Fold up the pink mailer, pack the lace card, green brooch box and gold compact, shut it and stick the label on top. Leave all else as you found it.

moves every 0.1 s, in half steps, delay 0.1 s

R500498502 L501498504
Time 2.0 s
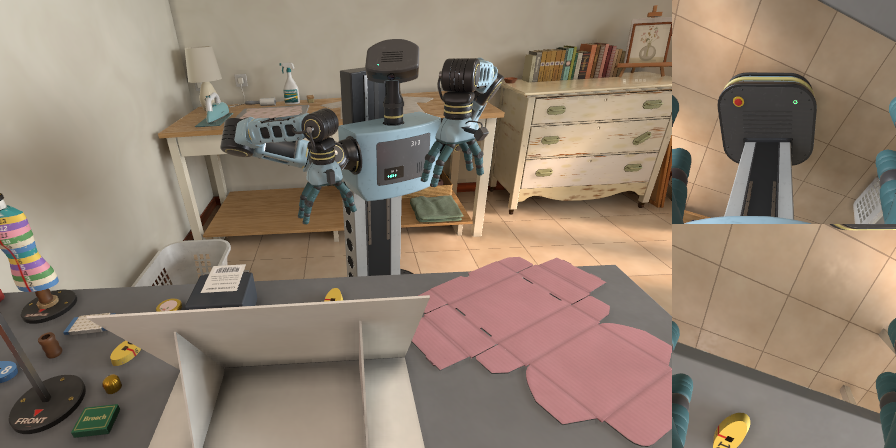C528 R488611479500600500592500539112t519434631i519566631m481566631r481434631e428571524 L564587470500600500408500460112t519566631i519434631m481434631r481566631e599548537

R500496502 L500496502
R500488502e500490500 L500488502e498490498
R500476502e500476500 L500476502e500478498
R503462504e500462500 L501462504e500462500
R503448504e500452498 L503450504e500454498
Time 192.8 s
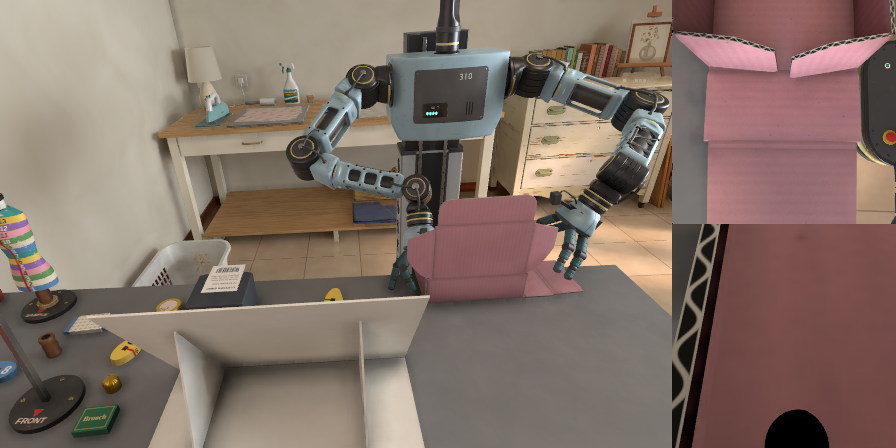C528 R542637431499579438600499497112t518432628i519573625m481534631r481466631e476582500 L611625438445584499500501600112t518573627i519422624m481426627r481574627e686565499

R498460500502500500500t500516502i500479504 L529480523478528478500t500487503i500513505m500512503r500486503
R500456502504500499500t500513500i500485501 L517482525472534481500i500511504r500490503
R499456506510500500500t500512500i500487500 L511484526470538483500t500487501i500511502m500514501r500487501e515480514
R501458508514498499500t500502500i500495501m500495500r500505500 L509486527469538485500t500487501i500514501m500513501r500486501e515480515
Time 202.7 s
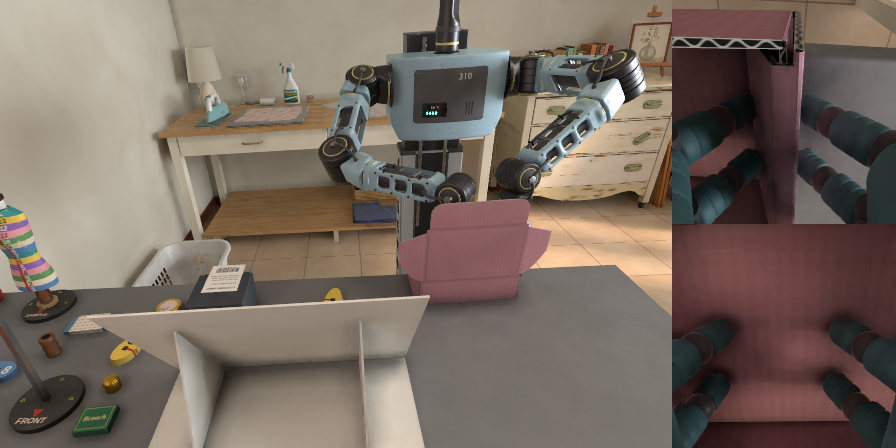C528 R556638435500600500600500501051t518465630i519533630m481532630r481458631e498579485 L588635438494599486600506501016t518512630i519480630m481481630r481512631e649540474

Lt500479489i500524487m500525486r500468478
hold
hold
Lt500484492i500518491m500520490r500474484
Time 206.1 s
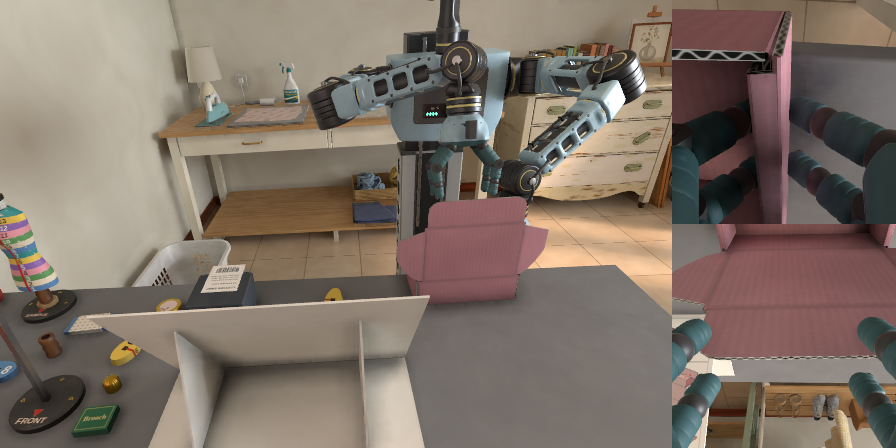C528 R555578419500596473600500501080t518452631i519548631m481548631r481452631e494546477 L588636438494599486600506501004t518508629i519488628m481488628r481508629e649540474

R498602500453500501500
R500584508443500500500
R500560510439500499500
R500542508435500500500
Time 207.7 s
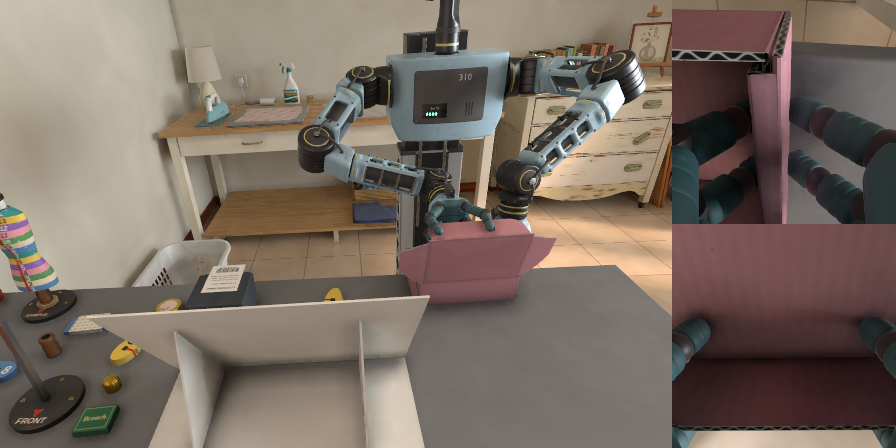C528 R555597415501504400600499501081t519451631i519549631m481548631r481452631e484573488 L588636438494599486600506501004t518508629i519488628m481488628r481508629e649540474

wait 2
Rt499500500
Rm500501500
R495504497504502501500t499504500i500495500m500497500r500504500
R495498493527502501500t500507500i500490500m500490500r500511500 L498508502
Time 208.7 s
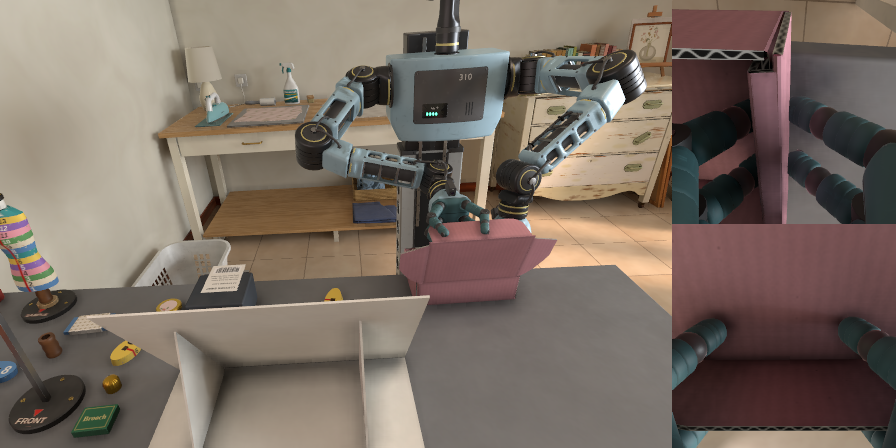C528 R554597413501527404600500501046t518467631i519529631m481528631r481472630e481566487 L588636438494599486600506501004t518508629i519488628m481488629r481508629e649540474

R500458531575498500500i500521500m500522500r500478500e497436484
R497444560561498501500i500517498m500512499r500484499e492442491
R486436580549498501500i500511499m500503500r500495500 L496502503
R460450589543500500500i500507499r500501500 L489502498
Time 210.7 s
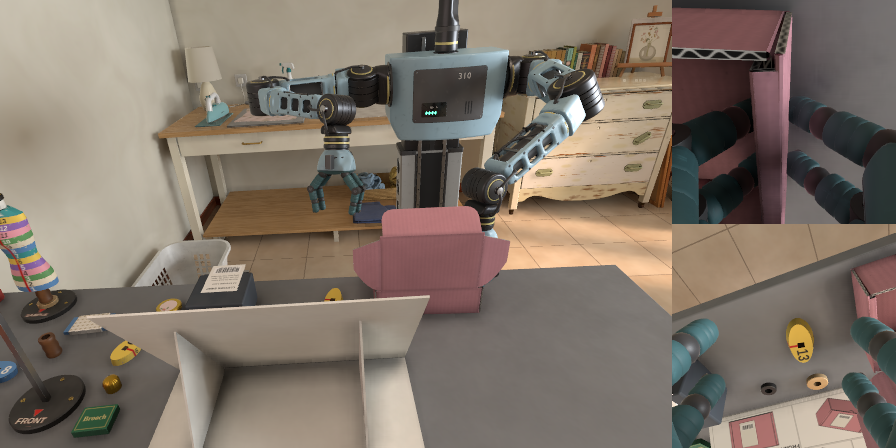C528 R494600460494596473593496464072t518456631i519545631m481544631r481455631e449547533 L567636428494599486600506497004t518508629i519488629m481487629r481507629e629548473

R500500502500500500500
hold
hold
hold
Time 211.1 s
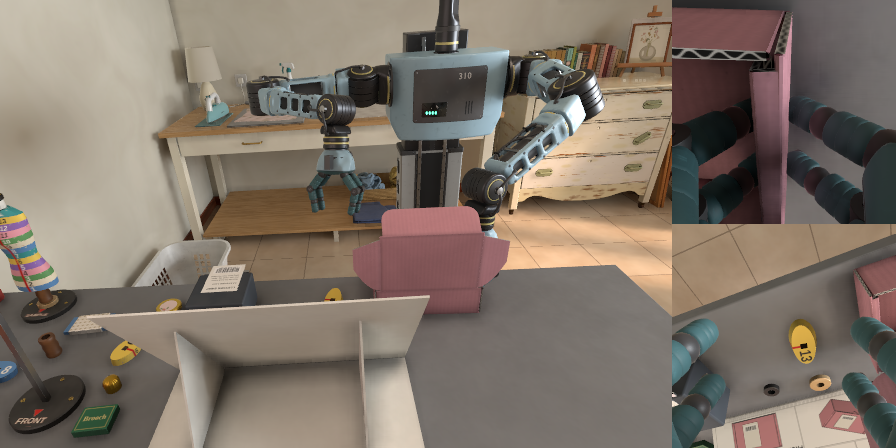C528 R494600460493596474593496464072t518456631i519545631m481544631r481455631e449547533 L567636428493599486600506497004t518508629i519488629m481487629r481507629e629548473

hold
hold
R504498501
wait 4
R464506527506522497500 Lt500495498i500508497m500509496r500491496
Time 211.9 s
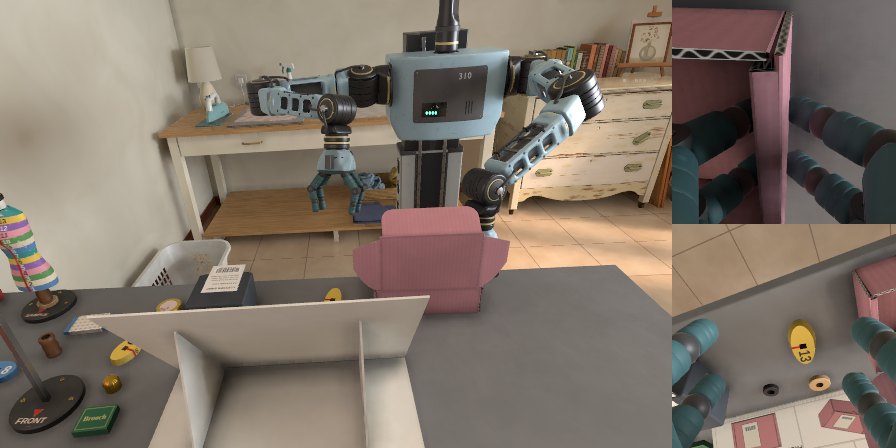C528 R494600460493596474593497464072t518456631i519545631m481544631r481455631e449547533 L567636428493599486600506497004t518508629i519488629m481487629r481507629e629548473

R426512552511544494500 L500502500t500499500i500499500m500499500r500499500
R396516574517562491500 Lt500502500i500498500m500498500r500502500
R391516579517564491500e502480597
R420512560513548493500e506486566
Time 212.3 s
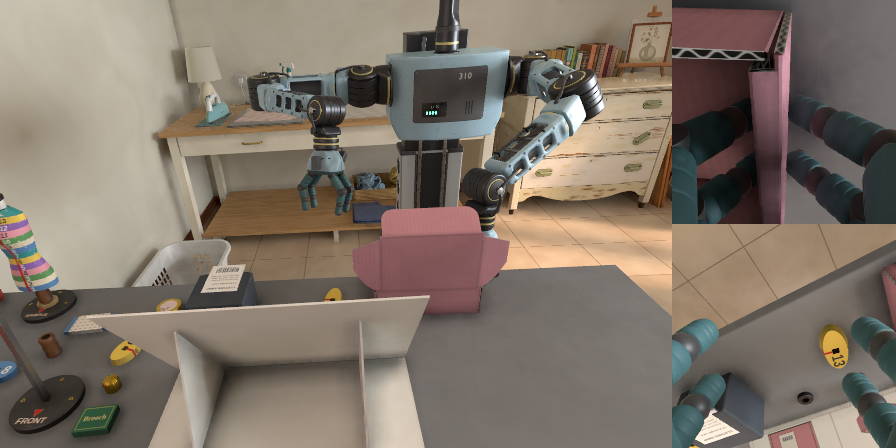C528 R483602468492598481582496443072t518456631i519545631m481544631r481455631e448543546 L567636428493599486600506497007t518509629i519485629m481485629r481509629e629548473

R458506534507528497500e503498536 L502500502
Re501500508
hold
R500498502
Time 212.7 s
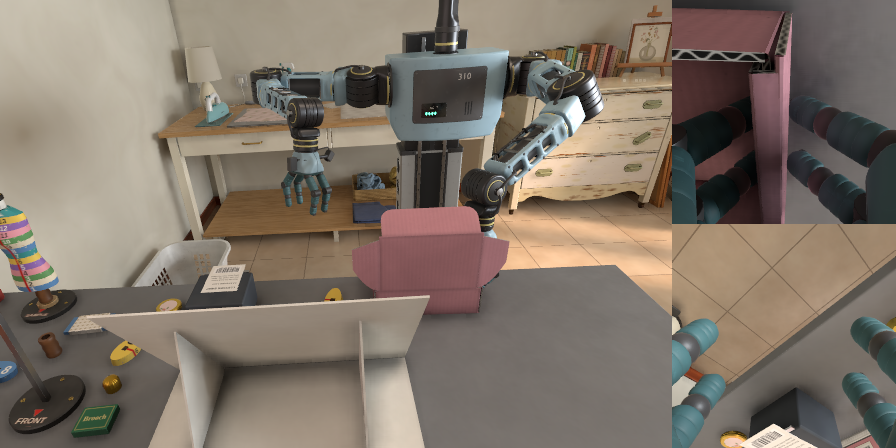C528 R475603473491599487572497431072t518456631i519545631m481544631r481455631e449542550 L567636428493599486600506497009t518510629i519485629m481485629r481509629e629548473

Li500501500m500501500
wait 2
L505498503
R503498504
hold
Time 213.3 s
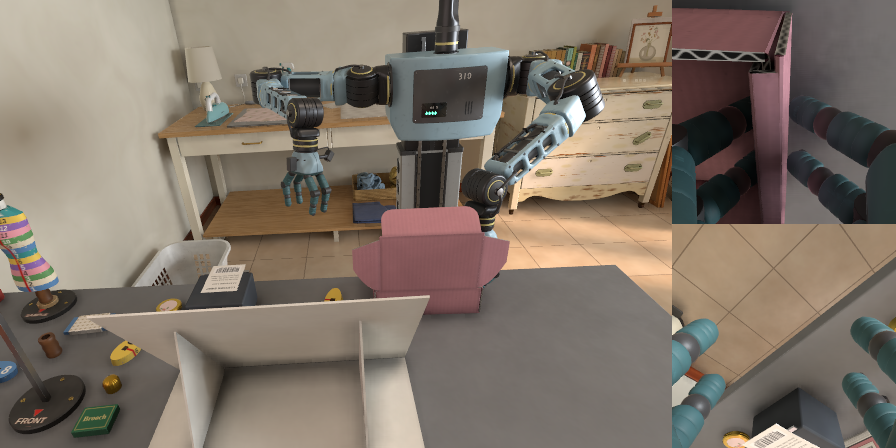C528 R475603474491599487572497430072t518456631i519545631m481544631r481455631e449542550 L567636428493599487600506497008t518510629i519485629m481485629r481509629e629548473

hold
Lm500501499
Li500501499r500499500
Lm500502499
R483502515504512499500 Lt500510501i500493501m500493501r500510501
R447508541509534496500 Lt500513502i500489502m500490502r500514502
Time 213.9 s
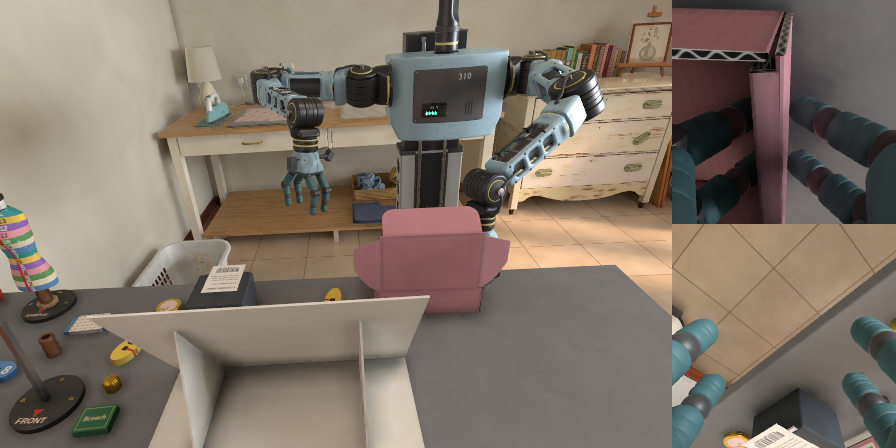C528 R475603474491599487572497430072t518456631i519545631m481544631r481455631e449542551 L567636428493599487600506497009t518510629i519485629m481485629r481510629e629548473

R432510551511542496500 L502496502m500489502
R447508541 Lt500505501i500497501m500497501r500507501
Li500501501
R491500508502506500500
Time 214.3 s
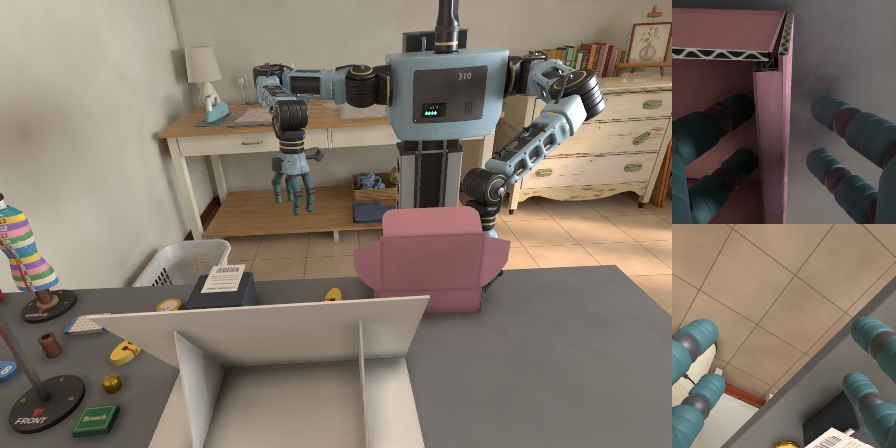C528 R466604480491599494558500418072t518456631i519545631m481544631r481455631e450541556 L567636428493599486600506497029t518522631i519476630m481476631r481522631e629548472

hold
hold
R503498504 L500498502t500506500i500493500m500494500r500506500
L500490502t500518500i500482500m500482500r500518500
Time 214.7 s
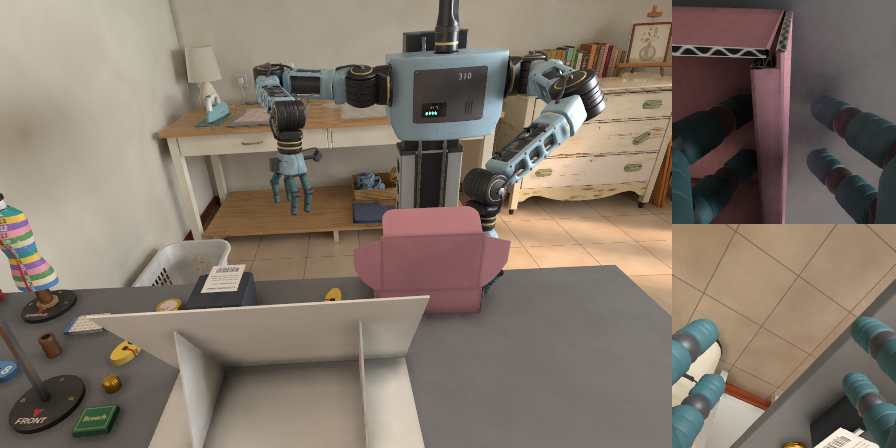C528 R465604480492599494556500417072t518456631i519545631m481544631r481455631e450540557 L567636428493599487600506497028t518522631i519478631m481478631r481522631e629548472

L500460502r500517500
L498426502m500487500
L480404502507502497500
L459402499515502491500
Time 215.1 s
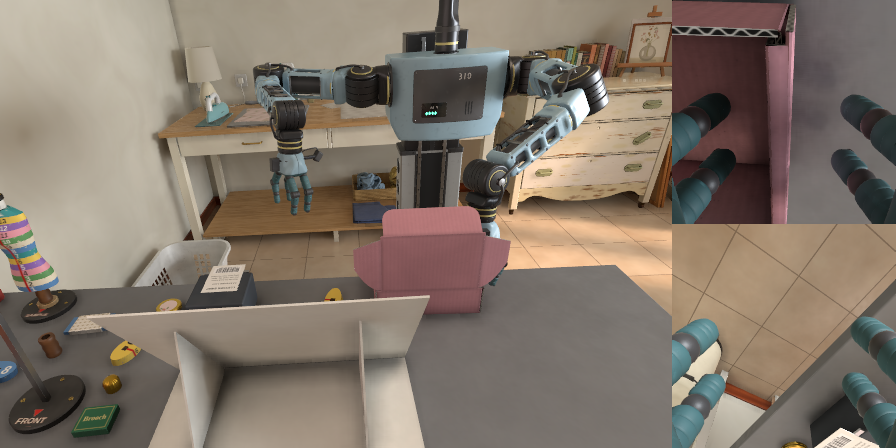C528 R465604480492599494556500417072t518456631i519545631m481544631r481455631e450540557 L567629428493599486600506497061t518539631i519462631m481461631r481538631e631545472

L441432499520502488500
L435468500522500488500
L452508503517500493500
L474532505
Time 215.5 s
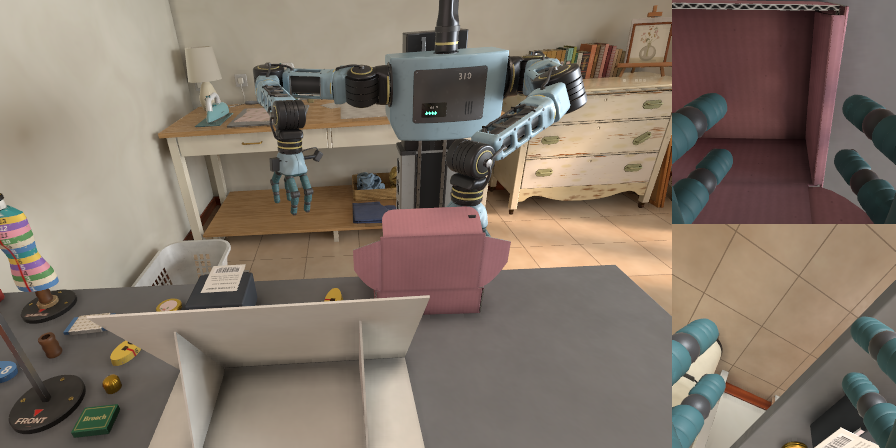C528 R465604481492599494556500417072t518456631i519545631m481544631r481455631e450540557 L557619428500600498600500497063t518540631i519461631m481460631r481540631e616546475

L493542505504500499500
L501540504
L503530504
hold
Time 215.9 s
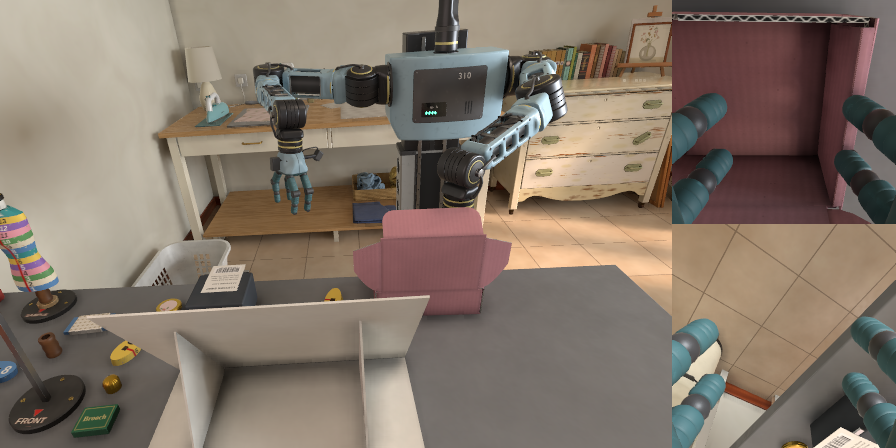C528 R465604481491599494556500417072t518456631i519545631m481544631r481455631e450540557 L556623428502600500600498497063t518540630i519461631m481460631r481540630e611550476

hold
hold
Lt501498501
Lt501498502r500498502
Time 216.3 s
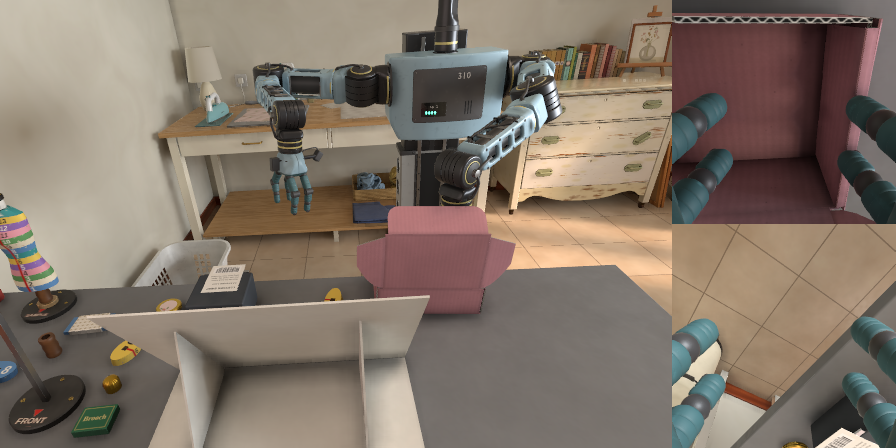C528 R465604481492599494556500417072t518456631i519545631m481544631r481455631e450540557 L556623428504600499600496496065t518542630i519461631m481460631r481542630e610550477

Lt501497502
Lr500497502
Lt500496501i500502500m500502500r500496501
L498522502t500489500i500514499m500514499r500484500
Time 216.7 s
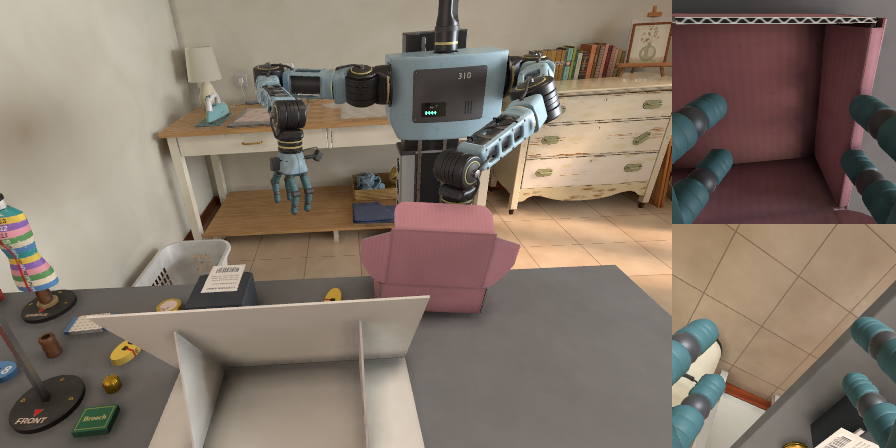C528 R465604481492599494556500417072t518456631i519545631m481544631r481455631e450540557 L557623428505600500600495496067t518544631i519461631m481460631r481544631e610550477

L498518502t500478497i500529494m500529494r500468495e513496495
L498512502t500469493i500541486m500541486r500455487e513492493
L498506502t500469492i500537484m500538484r500456484e517494493
L498496500t500476493i500528486m500528487r500464485
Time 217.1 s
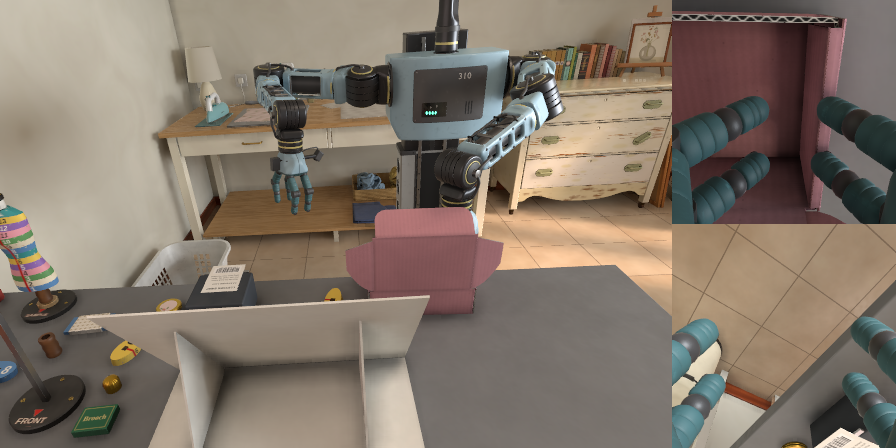C528 R465604481491599494556500417072t518456631i519545631m481544631r481455631e450541557 L556623428504600500600496497012t518520627i519491625m481490624r481517626e610549477

L500484500t500490499i500506499m500507499r500487496
L508468511t500514506i500474511m500478509r500518507
L523454526t500515506i500474511r500519507
L537454536498500500500
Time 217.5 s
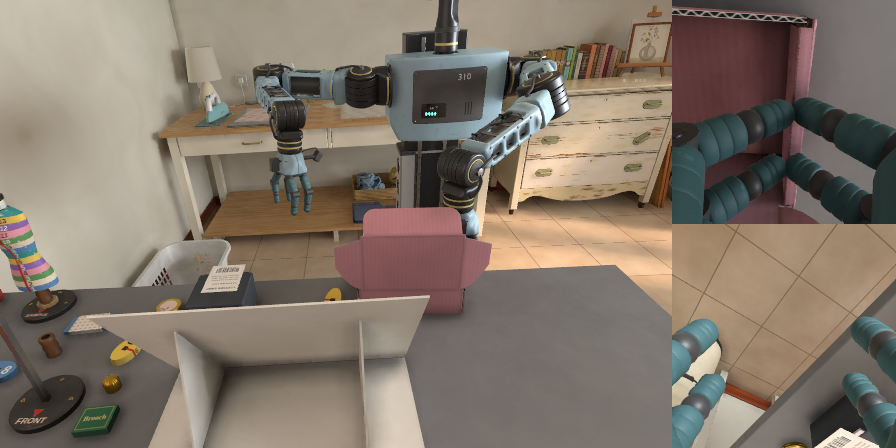C528 R465604480492599494556500417072t518456631i519545631m481544631r481455631e450541557 L556621429501600500600499497007t518516628i519492626m481490627r481511627e613548476

L532468529m500490503
hold
Li500498500
hold
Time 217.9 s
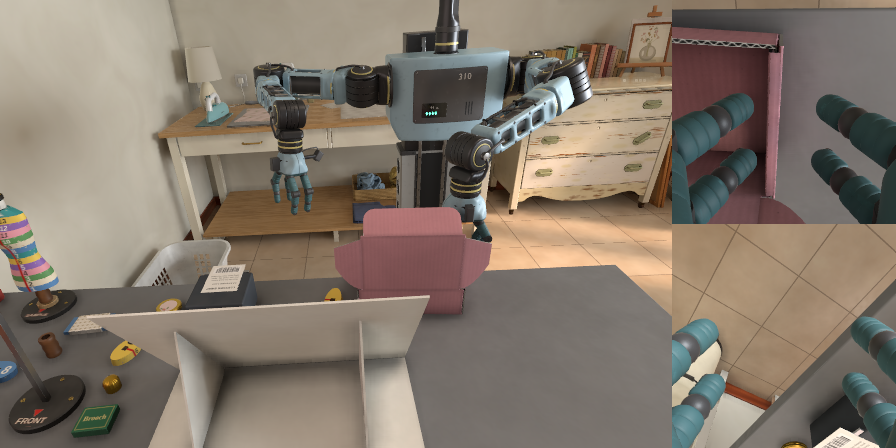C528 R465604481491599494556500417072t518456631i519545631m481544631r481455631e450541557 L560616432501600499600499497034t518525631i519475631m481475631r481525631e622541474

hold
L512496508
L559486532496500501500
L613474562494498501500
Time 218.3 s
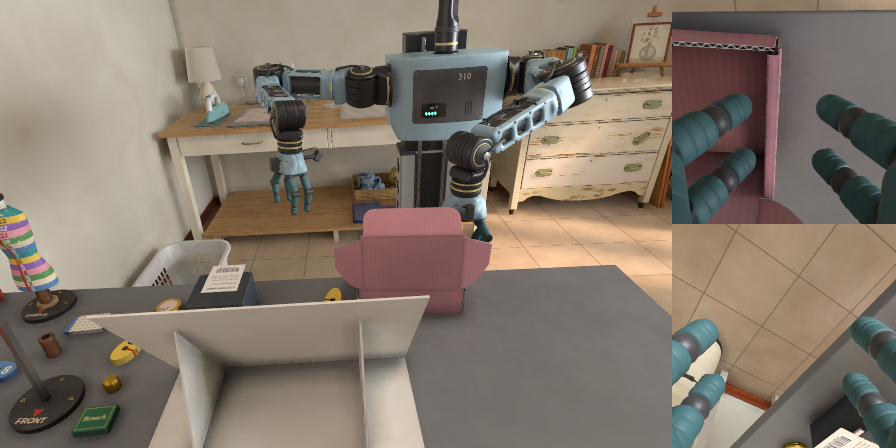C528 R465604481492599494556500417072t518456631i519545631m481544631r481455631e450541557 L561616433501600499600499497035t518525631i519474631m481475631r481526631e622541474

L646468585493498503500e669430511
L647468589494498503500e660434527
L635470582496498501500e640446539
L624474575e625460546
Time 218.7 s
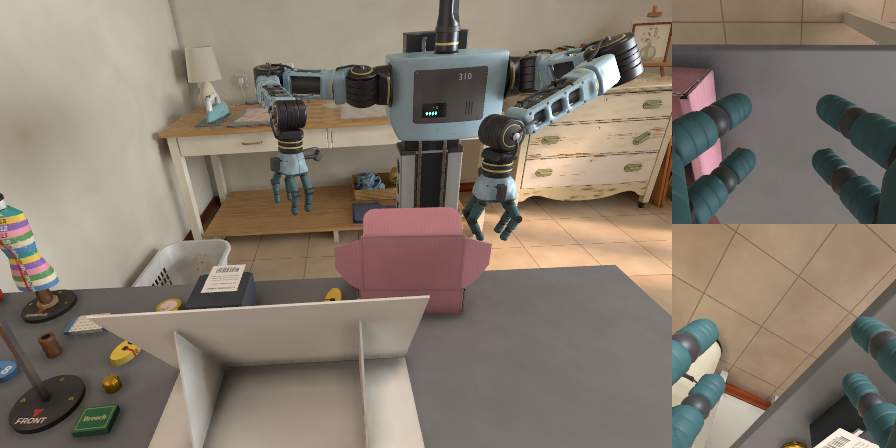C528 R466604481492599494556500417072t518456631i519545631m481544631r481455631e450541557 L582611444499600494600501498035t518525631i519474631m481475631r481526631e646531475

L617474572498500498500e620468555
L619476569498500498500e618476563
L619476569496500499500e616484574
L621476569496498499500e618494586
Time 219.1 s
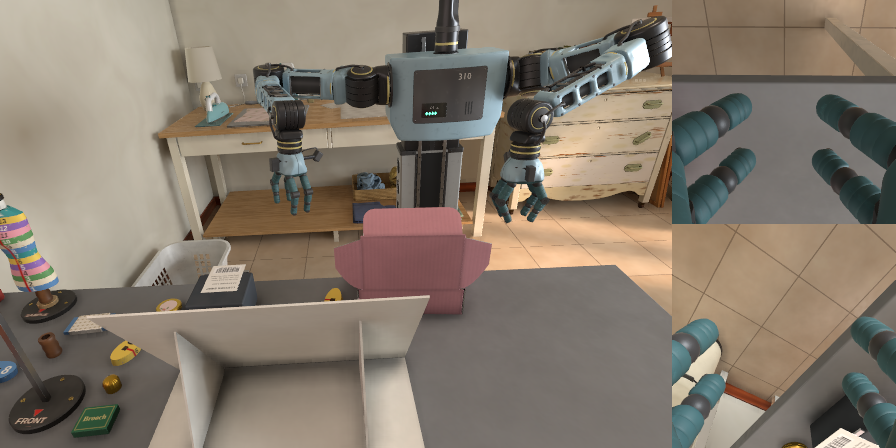C528 R465604480492599494556500417072t518456631i519545631m481544631r481455631e450541557 L603607457499600491600501498035t518525631i519474631m481475631r481526631e670524486

L619476569e616506596
L617476570498498498500e616528609
L597480559498500498500e596542598
L562488539e561536566
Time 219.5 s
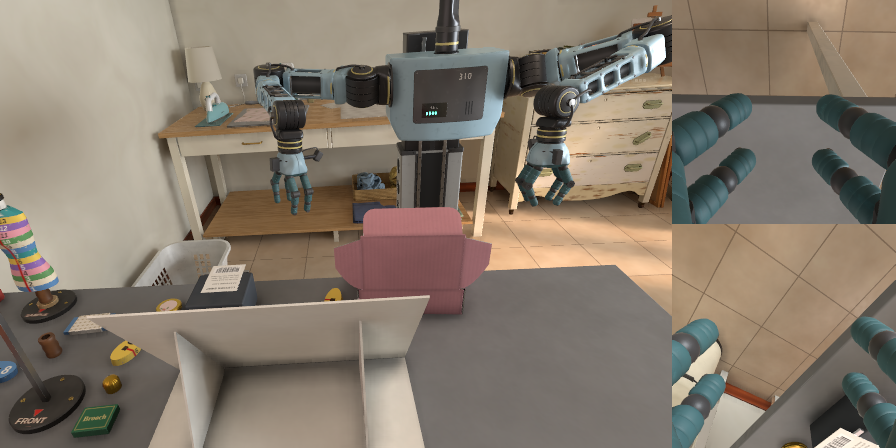C528 R465604481492599494556500417072t518456631i519545631m481544631r481455631e450541557 L619603466499599489600501499035t518525631i519474631m481475631r481526631e685525498

hold
L512498508
hold
hold
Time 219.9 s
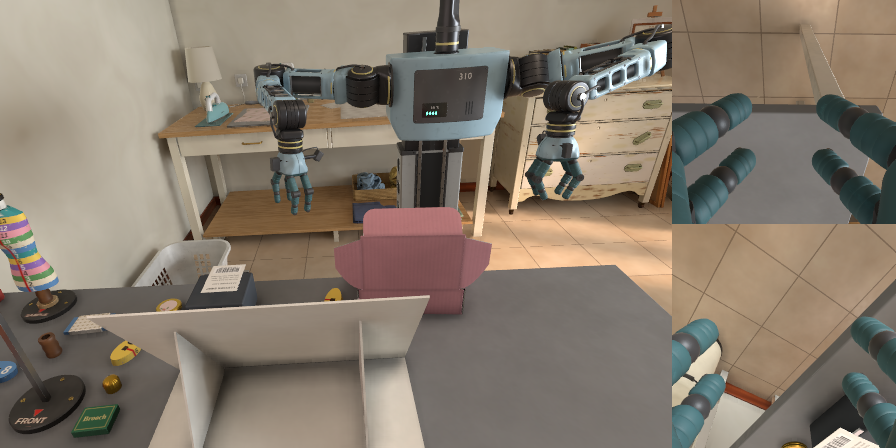C528 R465604480492599494556500417072t518456631i519545631m481544631r481455631e450541557 L625602469500599489600500498035t518525631i519474631m481475631r481526631e692530507

hold
L502500502 B500496503
B500489508
B499480514
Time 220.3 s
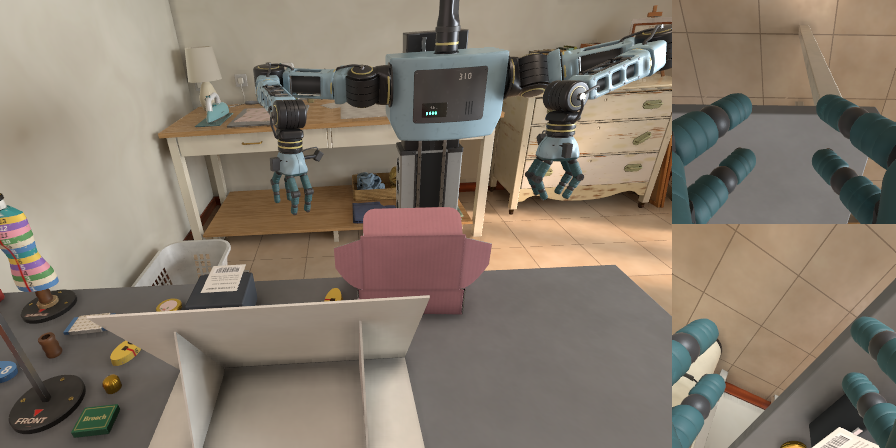C528 R465604480491599494557500418072t518456631i519545631m481544631r481455631e449541557 L625602470500599489600500499035t518525631i519474631m481475631r481526631e692530507

B499472520
B499464525
B499458530
B499452535
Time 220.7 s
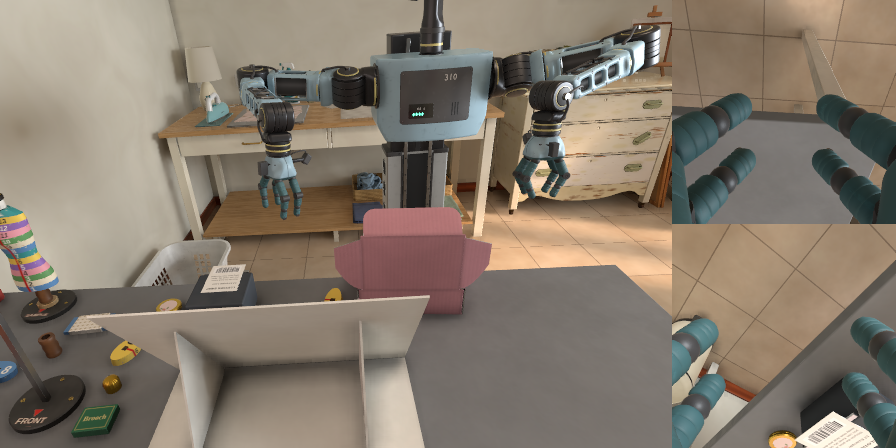C528 R457604473492599494562500422072t518456631i519545631m481544631r481455631e438541550 L617602473500599489600500505035t518525631i519474631m481475631r481526631e683530514

B500447539
B500442541
B500438544
B500436546
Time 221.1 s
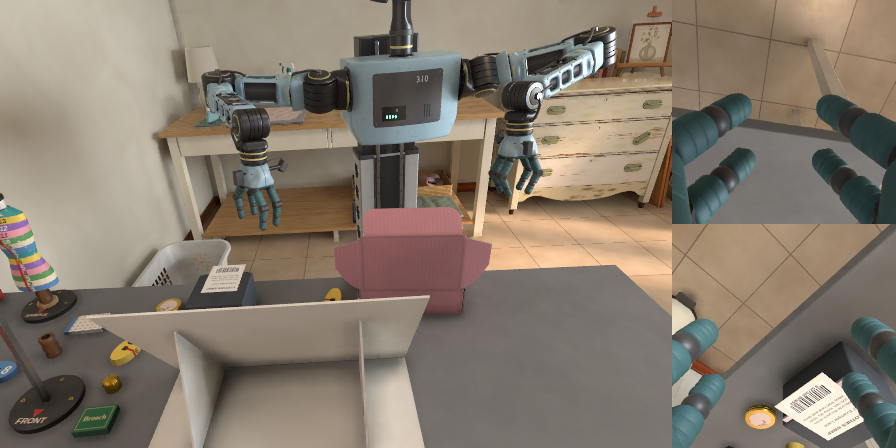C528 R445604460493599493571500429072t518456631i519545631m481544631r481455631e418541534 L604602479502599489599500517035t518525631i519474631m481475631r481526631e665530526

B500434547
B500434548
B500434548
B500436546
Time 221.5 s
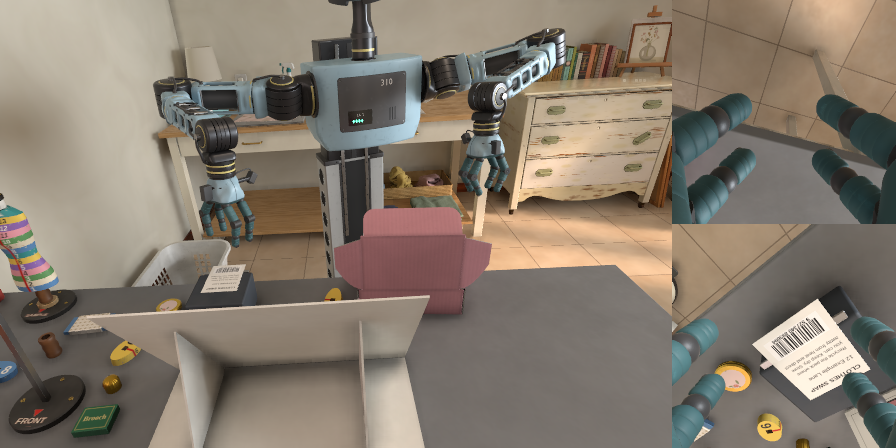C528 R432604442494599492580500440072t518456631i519545631m481544631r481455631e395541512 L586602483504599489595500531035t518525631i519474631m481475631r481526631e641530539

B500438544
B500442542
B500447539
B499452534
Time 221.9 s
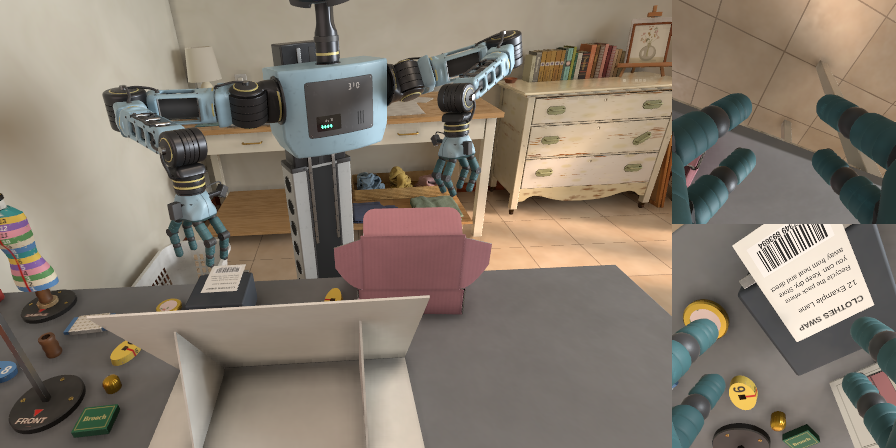C528 R422604423495599491587500451072t518456631i519545631m481544631r481455631e376541488 L570602484505599490590500543035t518525631i519474631m481475631r481526631e616530547

B499458530
B499465525
B500473520
B500480514
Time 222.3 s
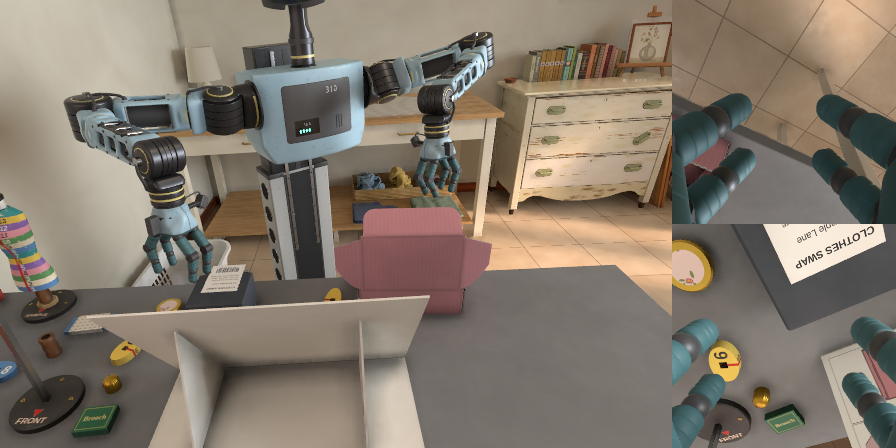C528 R416604410496599491591500459072t518456631i519545631m481544631r481455631e364541467 L558602484506599490586500551035t518525631i519474631m481475631r481526631e596530552

B500488509
hold
hold
R461504511502520498500
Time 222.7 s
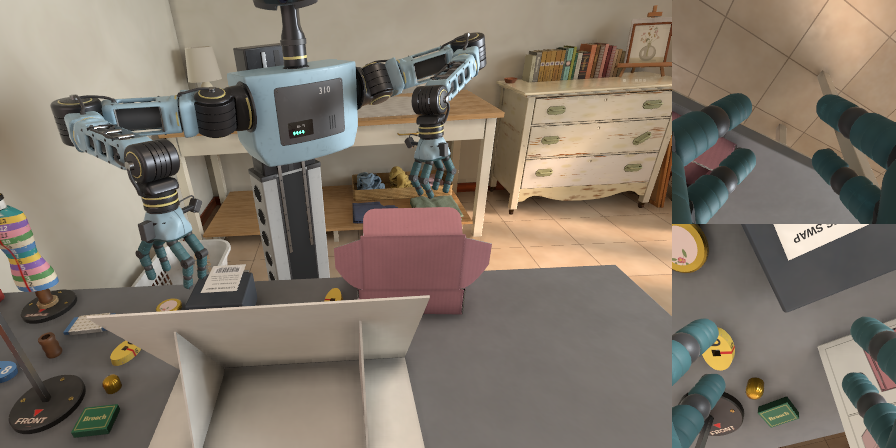C528 R416604408496599491592500461072t518456631i519545631m481544631r481455631e362541464 L557602484506599491585500553035t518525631i519474631m481475631r481526631e593530553

R420514517503540495500
R384520520503558495500
R372522524503564495500
R371522526503566495500e489484581
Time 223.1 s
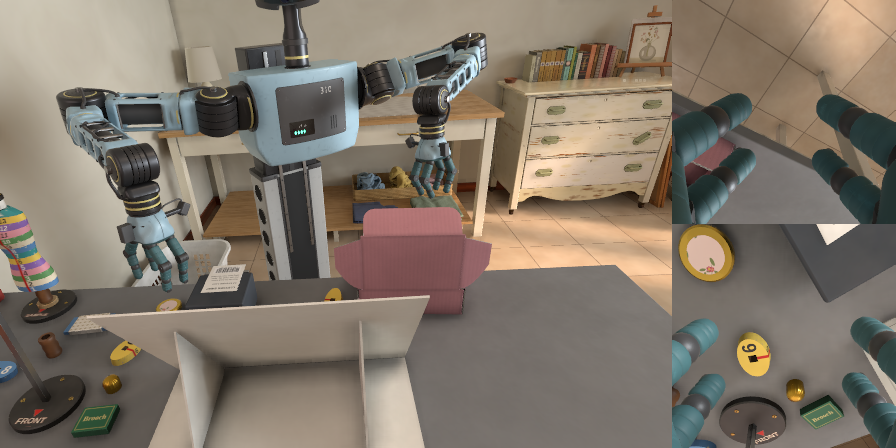C528 R402607410496600494579499439072t518456631i519545631m481544631r481455631e359537475 L557602484506599491585500553035t518525631i519474631m481475631r481526631e593530552

R371522526505566495500e492490575
R371522526505566495500
R370522524505566495500
R374526524503564495500
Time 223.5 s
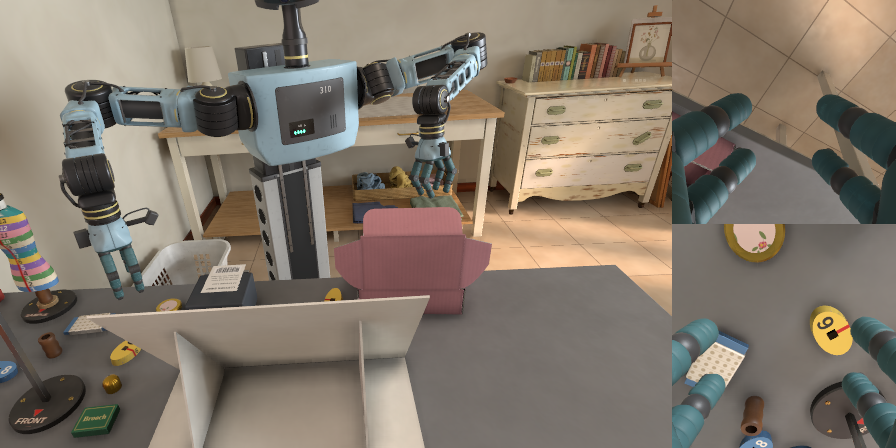C528 R381611414498600497552499414072t518456631i519545631m481544631r481455631e358536485 L557602484506599490585500553035t518525631i519474631m481475631r481526631e593530552

R380532522504562497500
R396546519504554497500
R414562516502546500500
R433578511500538500500e497520486
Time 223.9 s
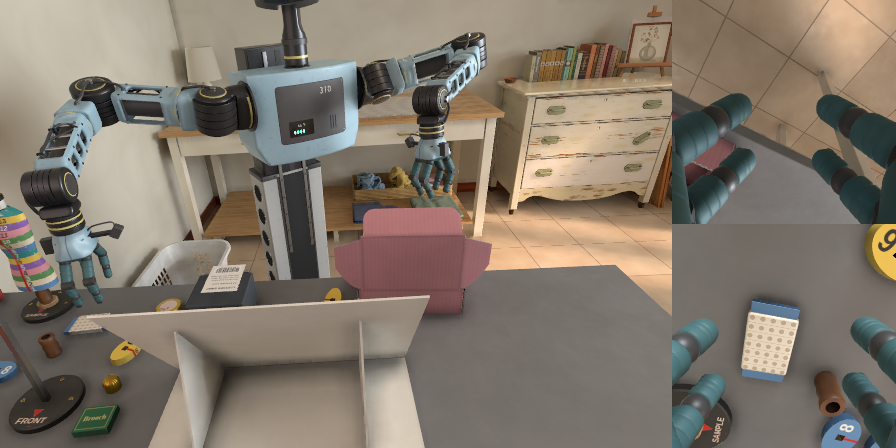C528 R365616416500600500526500403072t518456631i519545631m481544631r481455631e358536488 L557602484506599490585500553035t518525631i519474631m481475631r481526631e593530552

R448584506500532500500
R466564504
R482536503
R494514503498504502500
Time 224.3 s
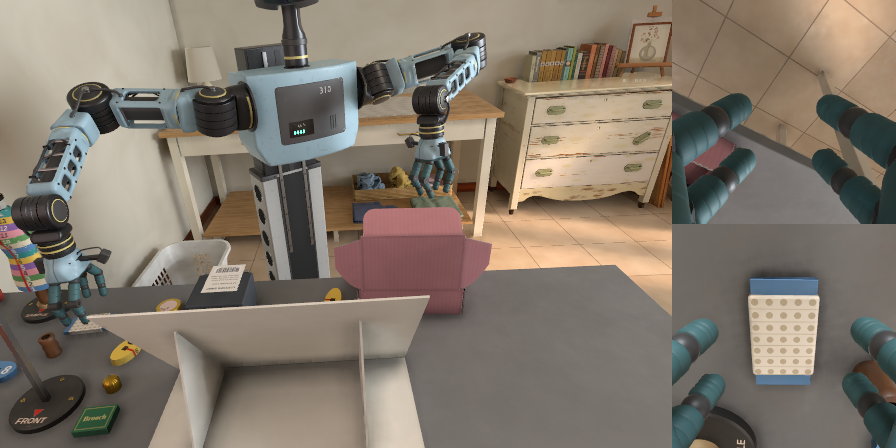C528 R357628417501600500509500400072t518456631i519545631m481544631r481455631e358539486 L557602484506599490585500553035t518525631i519474631m481475631r481526631e593530552

hold
hold
R500498502
hold
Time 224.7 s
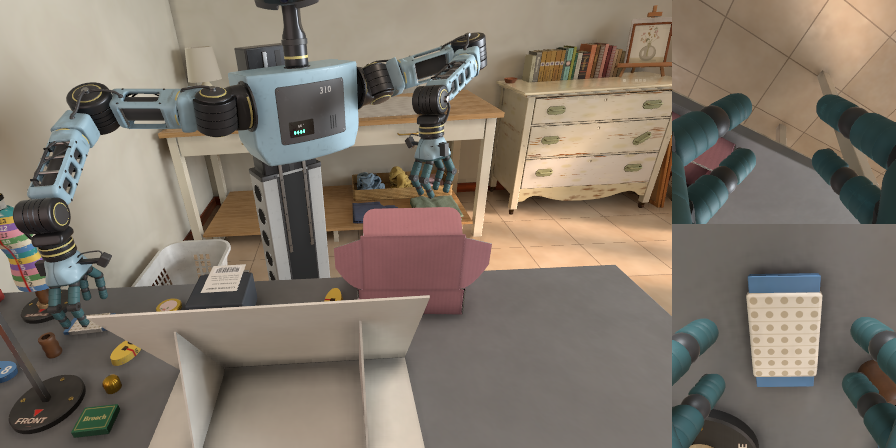C528 R356630417500600500508500400072t518456631i519545631m481544631r481455631e358539485 L557602484506599491585500553035t518525631i519474631m481475631r481526631e593530552

hold
R502498500
hold
R502498500
R500498500
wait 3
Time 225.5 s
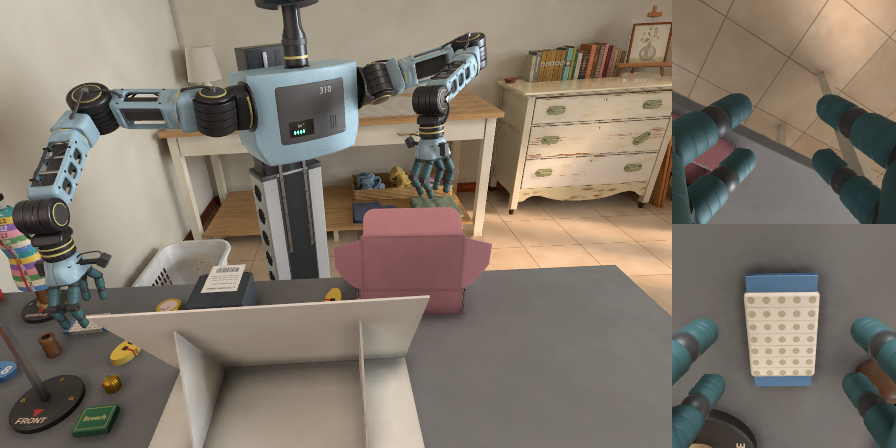C528 R356629417500600500508500400072t518456631i519545631m481544631r481455631e358539485 L557602484506599491585500553035t518525631i519474631m481475631r481526631e593530552

R494518503
R491538504
R491552504502500500500
R493552503
R496538503
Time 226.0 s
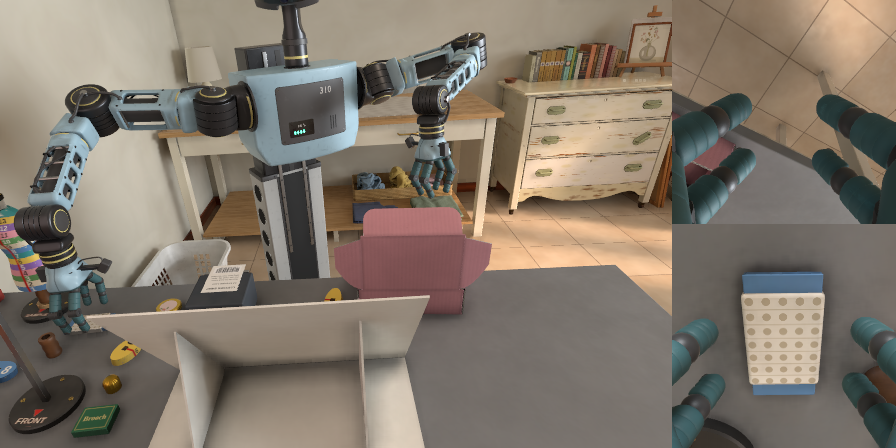C528 R355634417500600500508500400072t518456631i519545631m481544631r481455631e358540483 L557602484506599490585500553035t518525631i519474631m481475631r481526631e593530552

hold
hold
hold
hold
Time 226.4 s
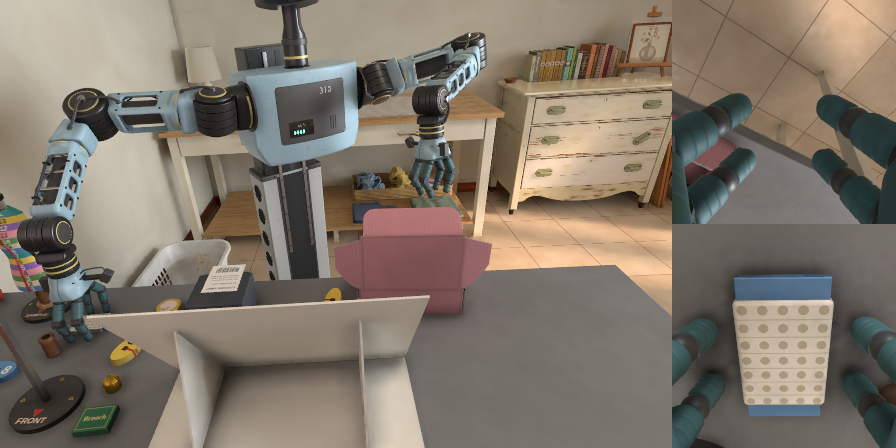C528 R355639417500600501508501400072t518456631i519545631m481544631r481455631e358541480 L557602484506599490585500553035t518525631i519474631m481475631r481526631e593530552

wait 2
Rt500506500i500494500m500494500r500507500
Rt500512500i500488500m500488500r500513500
Rt500512500m500488500r500513500
Rt500511500i500488500m500488500r500512500
